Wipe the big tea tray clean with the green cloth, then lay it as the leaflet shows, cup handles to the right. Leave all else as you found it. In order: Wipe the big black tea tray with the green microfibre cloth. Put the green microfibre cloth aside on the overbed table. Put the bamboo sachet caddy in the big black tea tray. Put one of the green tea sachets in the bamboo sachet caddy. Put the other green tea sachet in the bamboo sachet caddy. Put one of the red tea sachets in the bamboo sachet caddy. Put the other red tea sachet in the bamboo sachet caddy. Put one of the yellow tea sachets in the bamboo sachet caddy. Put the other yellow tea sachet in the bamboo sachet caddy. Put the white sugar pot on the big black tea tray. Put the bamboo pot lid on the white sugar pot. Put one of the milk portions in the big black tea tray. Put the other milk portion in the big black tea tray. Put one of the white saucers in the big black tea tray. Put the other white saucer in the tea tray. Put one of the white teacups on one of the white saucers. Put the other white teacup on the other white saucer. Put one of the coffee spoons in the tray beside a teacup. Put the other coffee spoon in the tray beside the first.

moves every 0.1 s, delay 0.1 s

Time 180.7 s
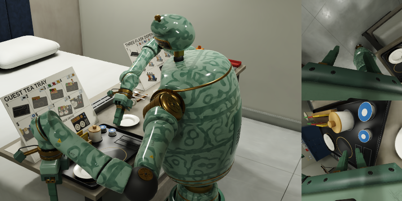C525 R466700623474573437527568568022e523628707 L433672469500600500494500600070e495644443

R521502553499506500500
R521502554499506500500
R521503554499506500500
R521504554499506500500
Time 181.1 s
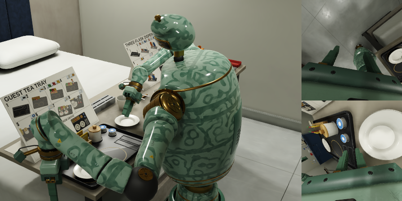C525 R474701646467572438533570564022e551633712 L433672469500600500494500600070e495644443

R521506553499505500500
R519508549499505500500
R514511538499504500500
R510512524499503500500
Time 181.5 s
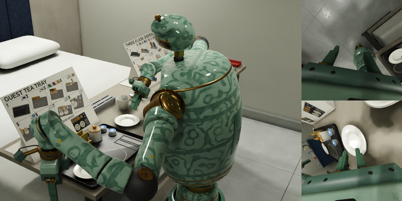C525 R481704665462570440536571560022e567636710 L433672469500600500494500600070e495644443

R505509512
hold
hold
hold
R498508497
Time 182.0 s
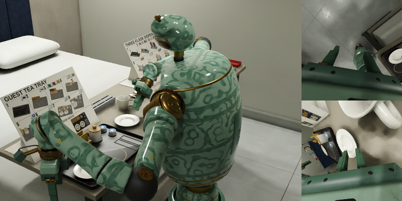C525 R483706668462570440537571559022e568636709 L433672469500600500494500600070e495644443

R496515494
R495516493
R496513493
R496509493
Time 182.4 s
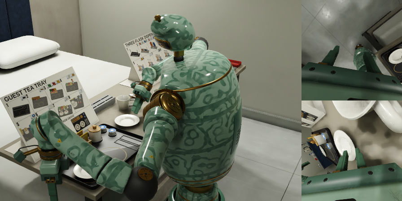C525 R481712666462570440537571559022e563636710 L433672469500600500494500600070e495644443

R496505493
hold
hold
R500500500
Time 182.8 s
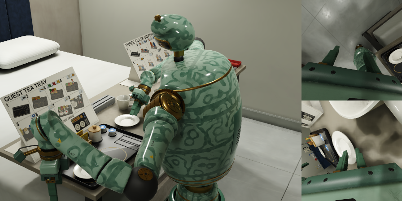C525 R480714664462570440538571559022e560637711 L433672469500600500494500600070e495644443

R500500500500500500478
hold
R500499500
R500501500501500499500
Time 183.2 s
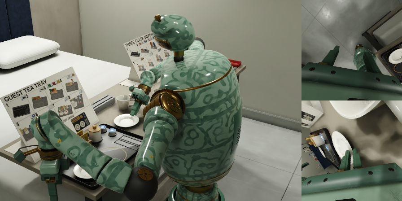C525 R479713664462570439537572559008e560637711 L433672469500600500494500600070e495644443

hold
hold
R501489501
R500476500
